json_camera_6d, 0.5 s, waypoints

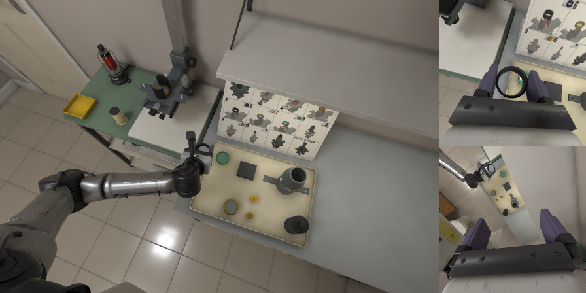R 144 -237 223, -12 30 95, 61 -73 30, 94. L -61 10 727, 18 -49 85, 98 19 -9, 54. Base. Head 24 66. Camera 818, 0 -41 -91
{"right": {"position": [0.144, -0.237, 0.223], "rotation": [-0.785, -0.612, 0.095, 0.609, -0.733, 0.303], "gripper": 0.094}, "left": {"position": [-0.061, 0.010, 0.727], "rotation": [0.117, -0.848, -0.517, 0.977, 0.191, -0.091], "gripper": 0.054}, "base": [0.000, 0.000, 0.000], "head": [0.420, 1.152]}

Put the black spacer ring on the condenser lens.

{"right": {"position": [0.144, -0.238, 0.223], "rotation": [-0.785, -0.612, 0.096, 0.609, -0.733, 0.303], "gripper": 0.094}, "left": {"position": [-0.150, -0.159, 0.660], "rotation": [0.161, -0.836, -0.524, 0.958, 0.259, -0.119], "gripper": 0.044}, "base": [0.000, 0.000, 0.000], "head": [0.420, 1.152]}
